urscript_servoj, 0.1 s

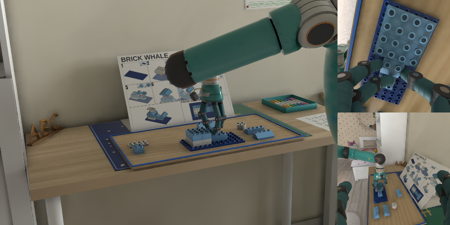R joints 27 58 6 134 107 -46 61, 396 -117 1121, 33 94 -12, 94 -32 6, 126, tips 0 -75 146, 12 74 147, -12 74 147. L joints 51 63 -42 106 -109 93 58, 431 293 798, -6 2 -100, 98 20 -5, 15, tips 0 18 144, 12 -23 147, -12 -6 142. Torso joints 455. Base. Camera -735 942 1228, 89 -38 -27, -41 -91 -5
servoj([0.4699, 1.0078, 0.1069, 2.3366, 1.8738, -0.8066, 1.0699]) # right
rq_move(0) # right
set_thumb([0.000, -0.075, 0.146]) # right
set_index([0.012, 0.074, 0.147]) # right
set_middle([-0.012, 0.074, 0.147]) # right
servoj([0.8961, 1.1042, -0.7391, 1.8490, -1.8967, 1.6177, 1.0199]) # left
rq_move(224) # left
set_thumb([0.000, 0.018, 0.144]) # left
set_index([0.012, -0.023, 0.147]) # left
set_middle([-0.012, -0.006, 0.142]) # left
set_torso([0.455])
set_base([0.000, 0.000, 0.0000])

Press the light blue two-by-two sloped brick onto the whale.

servoj([0.4737, 1.0099, 0.1076, 2.3375, 1.8733, -0.8059, 1.0731]) # right
servoj([0.8973, 1.1034, -0.7411, 1.8497, -1.8987, 1.6188, 1.0235]) # left
rq_move(252) # left
set_thumb([0.000, 0.016, 0.144]) # left
set_index([0.012, -0.021, 0.147]) # left
set_base([0.000, 0.000, 0.0001])
